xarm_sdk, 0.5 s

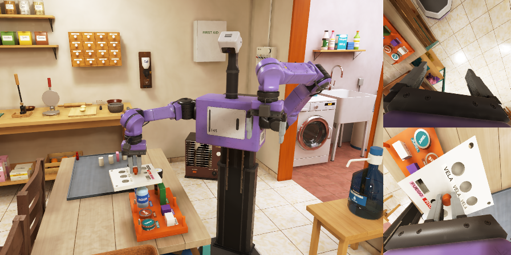R 561 -234 1026, -1 0 -100, 51 -86 0, 21. L 520 274 1231, 0 0 -100, 0 100 0, 94. Base. Camera 1445 456 1534, -86 -42 -29, -44 90 0
right.set_servo_cartesian([560.9, -234.4, 1026.4, -179.8, 0.5, 30.8])
right.set_gripper_position(191)
left.set_servo_cartesian([519.8, 273.5, 1230.6, 179.9, -0.1, 180.0])
left.set_gripper_position(850)
base.move(0.0, 0.0, 0.0)

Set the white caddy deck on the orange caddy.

right.set_servo_cartesian([603.1, -106.1, 1014.6, -179.9, -0.1, 26.4])
right.set_gripper_position(136)
left.set_servo_cartesian([519.5, 273.7, 1230.9, 179.9, -0.1, 180.0])
base.move(0.2, 0.0, 0.0)
